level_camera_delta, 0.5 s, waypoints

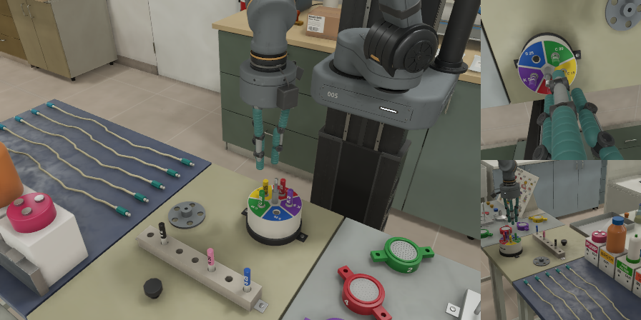R 46 462 646, 0 100 -1, -100 0 -2, 26. Camera 657, 0 59 81, 100 1 0

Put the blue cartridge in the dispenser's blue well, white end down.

R462556312501483499500
